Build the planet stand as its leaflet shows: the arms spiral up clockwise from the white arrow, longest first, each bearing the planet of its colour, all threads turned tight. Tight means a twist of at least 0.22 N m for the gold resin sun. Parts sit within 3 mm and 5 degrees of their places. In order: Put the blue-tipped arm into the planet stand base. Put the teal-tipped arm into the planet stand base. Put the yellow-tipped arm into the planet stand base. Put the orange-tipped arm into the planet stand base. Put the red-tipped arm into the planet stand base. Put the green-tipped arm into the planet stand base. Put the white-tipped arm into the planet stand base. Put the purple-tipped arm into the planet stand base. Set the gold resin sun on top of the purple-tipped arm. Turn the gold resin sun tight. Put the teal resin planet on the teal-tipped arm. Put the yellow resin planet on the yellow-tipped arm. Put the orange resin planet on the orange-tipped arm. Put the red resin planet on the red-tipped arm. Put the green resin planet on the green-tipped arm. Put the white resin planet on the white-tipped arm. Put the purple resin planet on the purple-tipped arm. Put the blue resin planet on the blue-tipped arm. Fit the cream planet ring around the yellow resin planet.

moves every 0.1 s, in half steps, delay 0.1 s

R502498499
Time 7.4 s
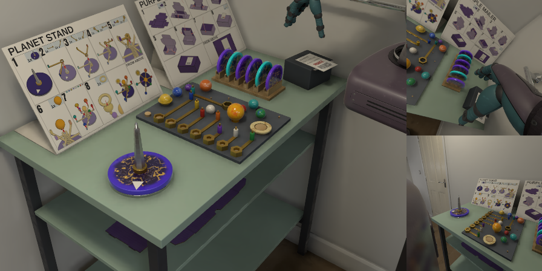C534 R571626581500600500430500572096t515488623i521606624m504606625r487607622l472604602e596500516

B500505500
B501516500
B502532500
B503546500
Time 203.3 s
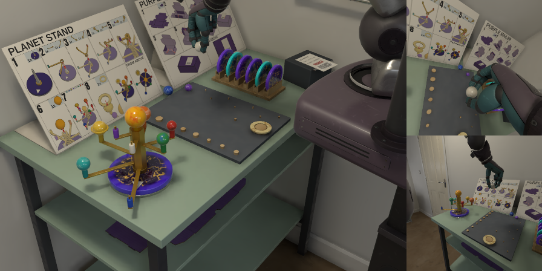C534 R496623543500600500462500593022t515528624i524565625m506565625r490541563l479540557e543505472

R462486418500552500500
R462490418500552500500
R462494416500552500500
R462496418500552500500
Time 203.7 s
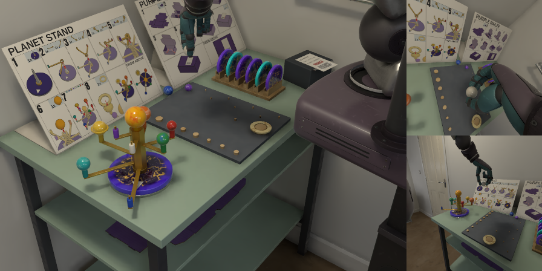C534 R490621531500600500490500600022t515528624i524565625m506565625r490541563l479540557e540506459

R462498418500552500500
R462498418500552500500
R462500418499550498500
R462500416499550498500
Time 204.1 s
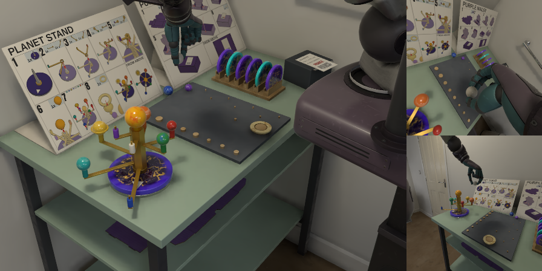C534 R483620518499600500519500598022t515528624i524565625m506565625r490541563l479540557e535510451

R462500416497550499500
R462502416498552501500
R462504416498552501500
R461506415500552500500
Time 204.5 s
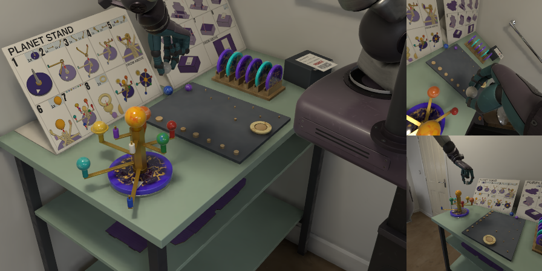C534 R477620505500600500546500589022t515528624i524565625m506565625r490541563l479540557e530516445

R458508414500552500500
R457512412500552500500
R457518412500550500500
R461528415497546499500
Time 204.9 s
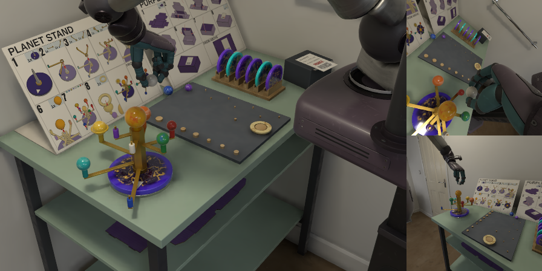C534 R470622491500600501569500572022t515528624i524565625m506565625r490541563l479540557e523523441

R462542418497538499500
R468556429498528501500
R475564443
R481566456500508500500
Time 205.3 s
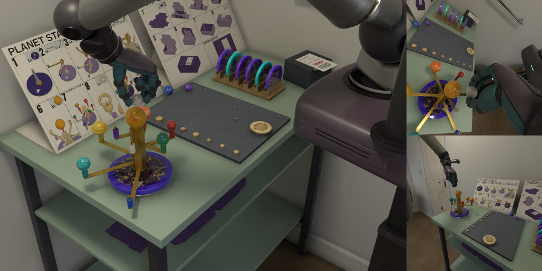C534 R463628478500600500584500555022t515528624i524565625m506565625r490541563l479540557e516533439

R488560466
R491546478
hold
hold
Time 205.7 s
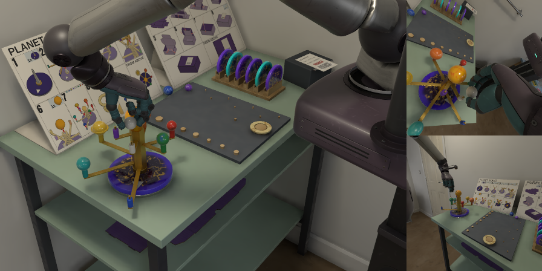C534 R460638472501600500586499552022t515528624i524565625m506565625r490541563l479540557e512541438

R504502498
hold
hold
R504508500
R504516500
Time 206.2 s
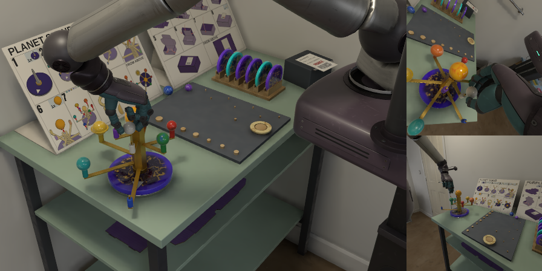C534 R460639471500600500586500552022t515528624i524565625m506565625r490541563l479540557e511542438

R506526499
R504528498
R504526498
R504522500
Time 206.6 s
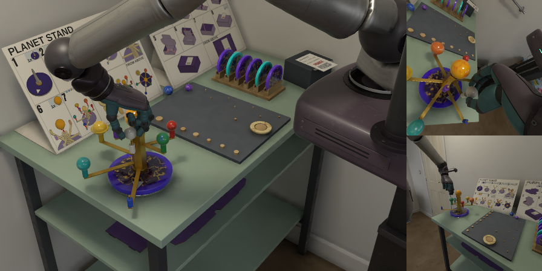C534 R460643471500600500586500552022t515528624i524565625m506565625r490541563l479540557e511544437

R504518500
R503516501
hold
hold
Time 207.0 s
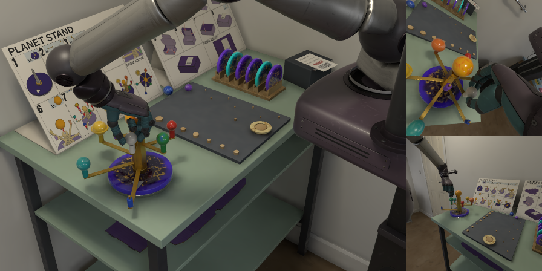C534 R460646471500600500586500552022t515528624i524565625m506565625r490541563l479540557e510546437

hold
hold
Rt500501500i500499500m500499500
Rt500499500i500499500m500499500
R503498501501500502500t500498500i500502500m500502500
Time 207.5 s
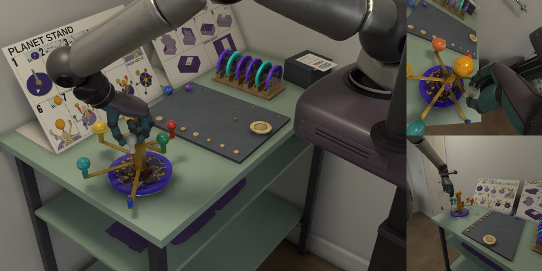C534 R460647471500600500586500552023t515528624i524566626m506565625r490541563l479540557e510547437

R503494501t500496500i500505500m500505500
R503476501t500493500i500508500m500509500r500500501l500500501
R506452504t500495500m500507500r500500502
R519422522498494501500i500503500
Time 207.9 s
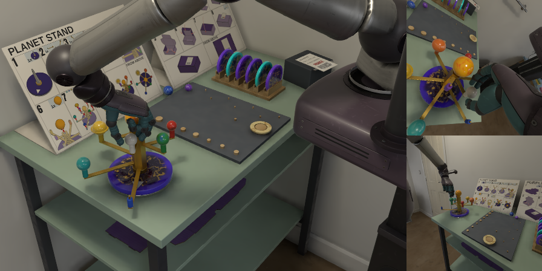C534 R460645471500600501586500552034t515522624i524572626m506572626r490541563l479540558e510546437

R539406548498488501500r500500502l500499501
R565416584500478500500
R589438615500472500500l500499501
R604464636501466497500
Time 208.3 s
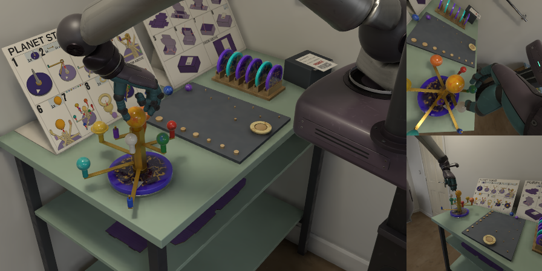C534 R466632479499600500582501558038t515521624i524573626m506574625r490541565l479539559e515535438

R608480648501464497500
R601498653502462499500
R589514659500462500500
R571532664500460500500
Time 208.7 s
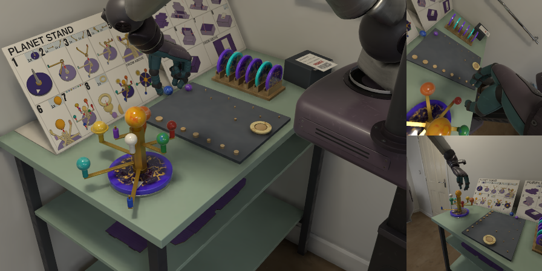C534 R481630503500600500569500573038t515521624i524573626m506574625r490541566l479539559e523523444

R555546669500460500500
R538558670502462499500e465528588
R525568670503462501500
R513576667503464501500
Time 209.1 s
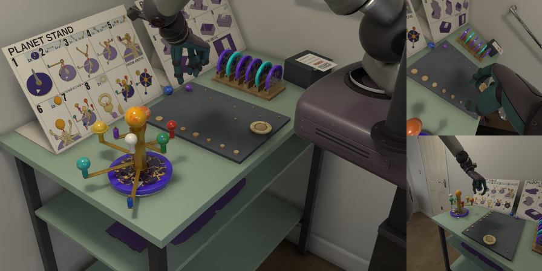C534 R490637529500600499552501586038t515521624i524573626m506574625r490541566l479539559e521523455

R504584667501464502500
R497588664501464502500
R493590664501464502500
R493592664501466502500
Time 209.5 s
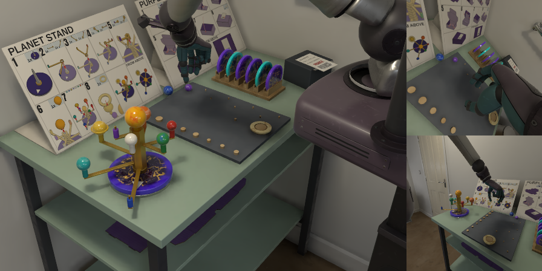C534 R490650555501600499534501594038t515521624i524573626m506574625r490541566l479539559e514532473

R492592662501466502500
R492588653501468502500
R492580639502470504500
R494568616502476504500
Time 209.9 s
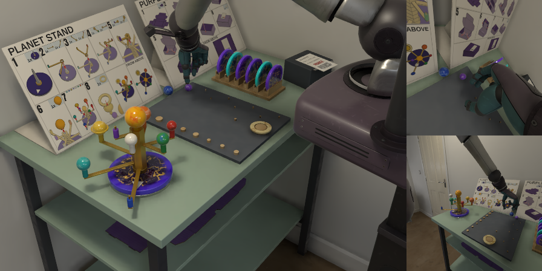C534 R488664580501600499516501599038t515521624i524573626m506574625r490541566l479539559e513546494

R496552593502480504500
R498534559
R500518531
hold
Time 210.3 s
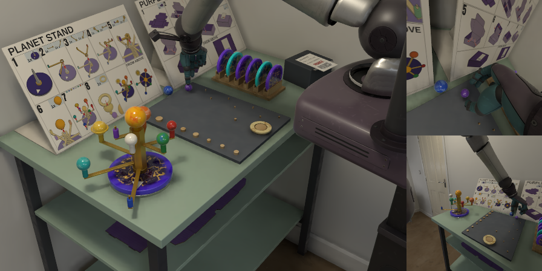C534 R487672594500600499506501600038t515521624i524573626m506574625r490541566l479539559e516557509

hold
hold
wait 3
R501498497
hold
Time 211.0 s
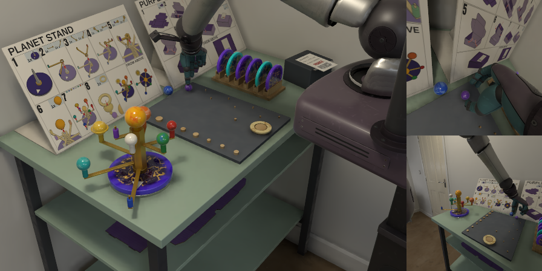C534 R487672595499600500505500600038t515521624i524573626m506574625r490541566l479539559e517559510

hold
hold
hold
R502516499t501503500i500498500m500498500
R502534499t501508499i499495499m500496499r500500499l500501499
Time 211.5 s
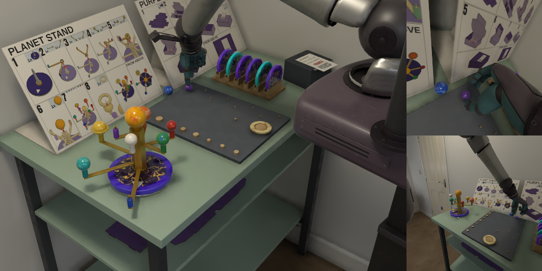C534 R487672594499600500505500600038t515521624i524573626m506574625r490541566l479539559e517559510

R502546499t500503500i500497500m500498500r500499500l500501500
R502544499t500499500i500499500r500500501
R502530499i500502500l501500501
hold
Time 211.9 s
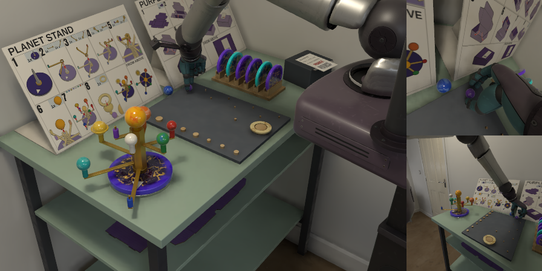C534 R487679594500600500506500600032t515524624i524570625m506571625r490540566l478540559e516564510

Ri500501500
hold
hold
Rt500505500i500495500m500494500
R503498501t500501500i500499500m500499500
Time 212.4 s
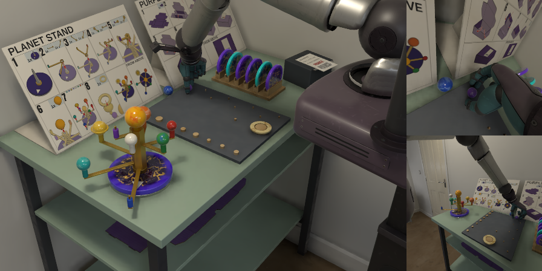C534 R487680594499600500506500600034t515523624i524571625m506571625r490540566l479539560e515566510

Rt500504499i500498499m500498499r500500498l500500498
Rt500504500i500495500m500495500r499500500l500499500
Rt500503500i500496500m500495500
Rt500502501r500500501l500500501
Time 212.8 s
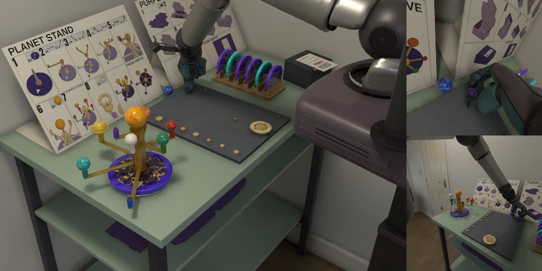C534 R487680594499600500505500600024t515527624i524567625m506566625r490540566l479539559e515566510

Rt500503500i500495500m500496500
Rt500504500
Rt500502500i500498500m500499500
Rt500504499m500499499r500500499l500500499
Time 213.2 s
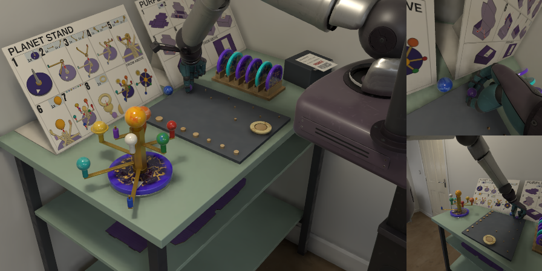C534 R487680594499600500505500600019t515529625i524562626m506563626r490540566l479539560e515566510

Rr500500497l500500497
R502496499t500506499i500498500m500496499
R502490499t500505499i500498499r500500497
R502482499r500500497l500501498
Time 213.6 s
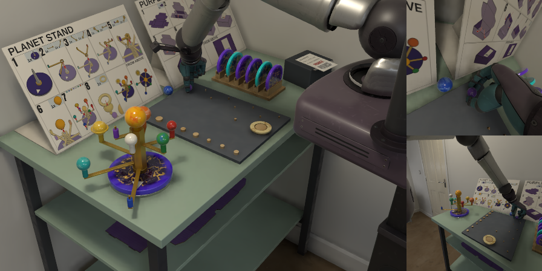C534 R487680594499600500505500600018t516530624i524563626m506563626r490540564l478539557e515566510

R501474497r500501498
R498460492500498500500
R491444482500496500500
R479434466500492500500
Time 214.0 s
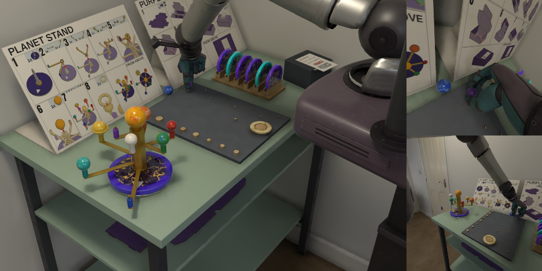C534 R487676594499600500505500600018t516530624i524562625m506563626r490541561l478540555e516563510

R467432450500488500500e499436467
R459434438500484500500
R454438433500482500500
R452440430500482500500
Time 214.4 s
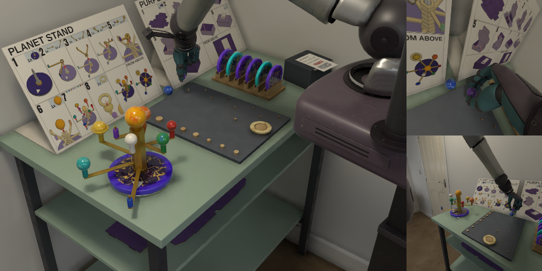C534 R481666586499600500499500600018t516530624i524562625m506563626r490541561l478540555e515553505

R452442428499482498500
R452442428499482498500
R451444426500482500500
R451444426500482500500
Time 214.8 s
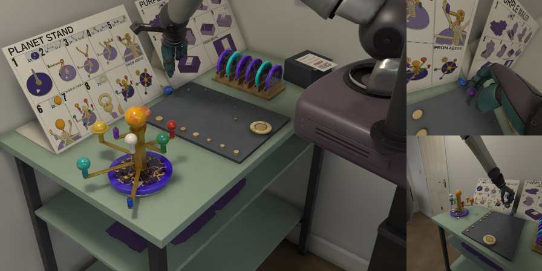C534 R473657575500600500489500599018t516530624i524562625m506563626r490541561l478540555e515544496

R451446426500482500500
R452444428500482500500
R451446426498482501500
R451446426498480501500
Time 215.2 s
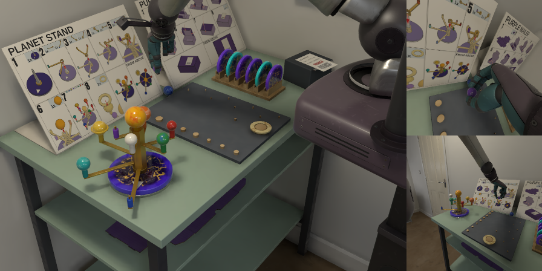C534 R465648564500600500479500598018t516530624i524562625m506563626r490541561l478540555e515537488

R452448425500480500500
R455450422500480500500
R456450419500480500500
R457454416500480500500e518466469
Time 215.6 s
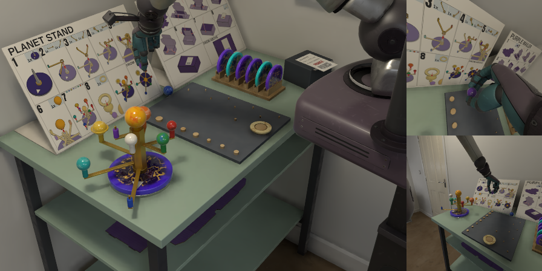C534 R457640552500600500468500595018t516530624i524562625m506563626r490541561l478540555e517530482

R461458415500480500500e518470469
R463460411498480501500e517472467
R466464408498480501500e515472462
R473470404500478500500e514474460
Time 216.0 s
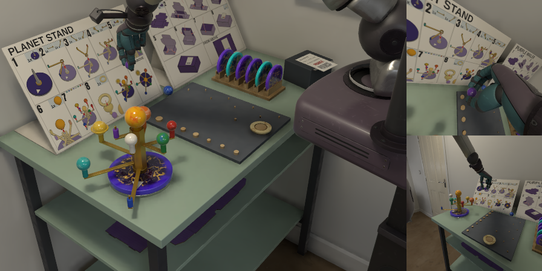C534 R450634538500600500458500591018t516530624i524562625m506563626r490541561l478540555e520525476

R479476401500478500500
R484484399500478500500
R490490398500478500500
R497498397500478500500
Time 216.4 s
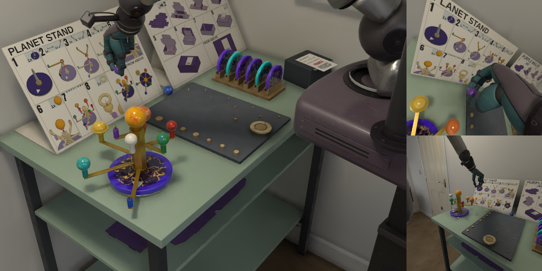C534 R446630522500600500448500585018t516530624i524562625m506563626r490541561l478540555e523521469

R506506397500478500500
R510512397498480501500
R514516397498480501500
R515516399500480500500
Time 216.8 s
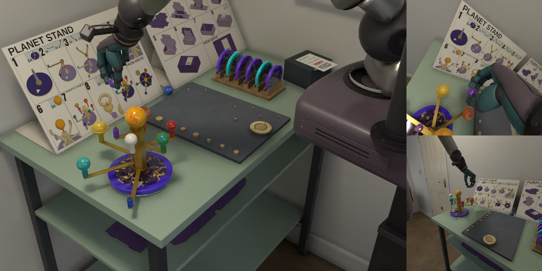C534 R446631506500600500438500579018t516530624i524562625m506563626r490541561l478540555e524519461

R515516399500480500500
R514516406500482500500
R513514413500484500500
R513512427500486500500
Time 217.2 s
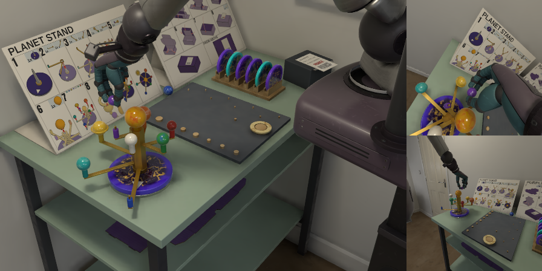C534 R448634490500600500430500571018t516530624i524562625m506563626r490541561l478540555e526518451

R510510439500488500500
R508506461
R506504479
hold
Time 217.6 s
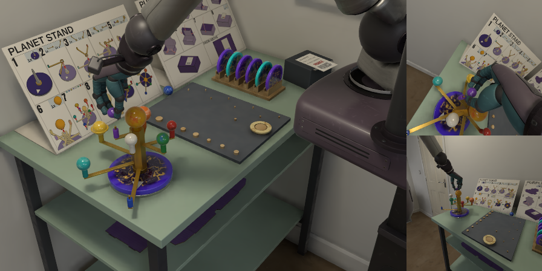C534 R449636481500600500426500567018t516530624i524562625m506563626r490541561l478540555e527518444

hold
R504498498
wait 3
R504508500
R504516500
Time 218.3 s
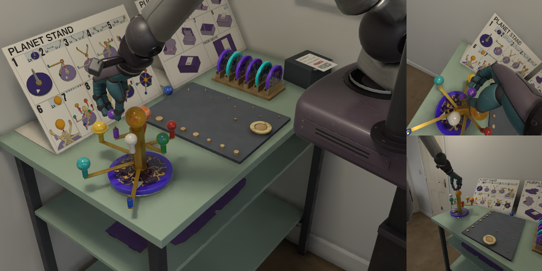C534 R449636481500600500426500567018t516530624i524562625m506563626r490541561l478540555e527518444

R506524499
R504526500
R504526500
R503522501
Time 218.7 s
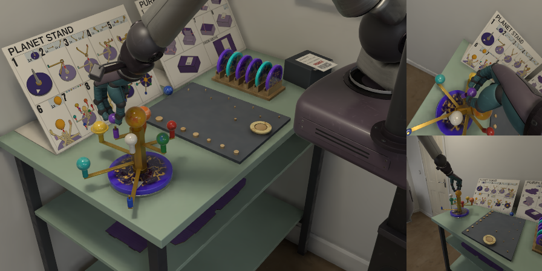C534 R450639481500600500426500567018t516530624i524562625m506563626r490541561l478540555e526521442

R504520500
R504516500
hold
hold
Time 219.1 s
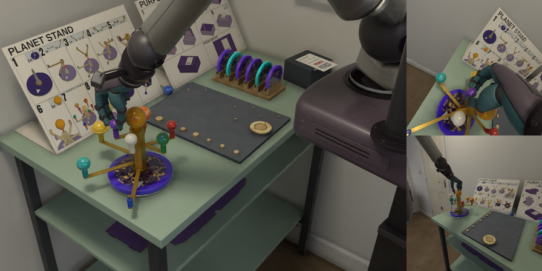C534 R450643481500600500426500567018t516530624i524562625m506563626r490541561l478540555e524523440

hold
Rt500504499r500500499
Rt500501500i500499500m500499500r500500499
R502498499t500499500i500501500m500501500r500500501
R502494499498500501500t500497500i500504500m500504500r500500501
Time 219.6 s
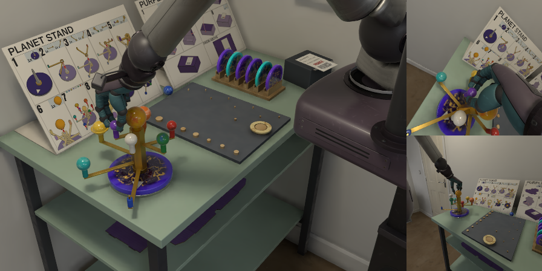C534 R450644481500600500426500567018t516530624i524562625m506563626r490541561l478540555e523524440

R502476499t500495500i500506500m500506500
R504452505500498500500t500488499i500512500m500513499r500500502l500500502
R510422524505490497500t500491500m500510500
R516404552511480495500m500506500
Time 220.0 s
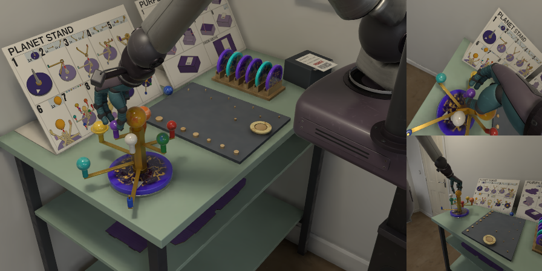C534 R450641481500600500426500567030t515524624i524569625m506570626r490541562l478540556e525522441

R524412595521462492500m500501500r500500502l500500502
R533436631528448489500i500500501
R540468656533438491500
R543492666536434491500r500499501l501499501
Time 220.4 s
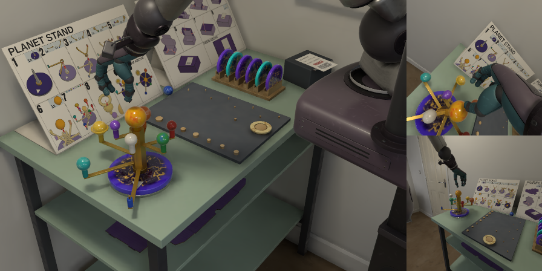C534 R453628493503600509416498554043t515518625i524575625m506575625r490541565l478540558e532512453

R547522666536434496500e458534527
R550542662537434498500e425568505
R550564658536436500500e402598508
R548576653536436505500
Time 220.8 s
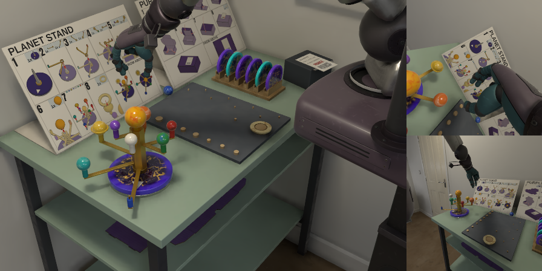C534 R459629520500596529402494520042t515518625i524575626m506575625r490540566l479539559e528515462

R547588651533438508500
R546598649532440511500
R546606644530442512500
R544612641529442515500e461660653
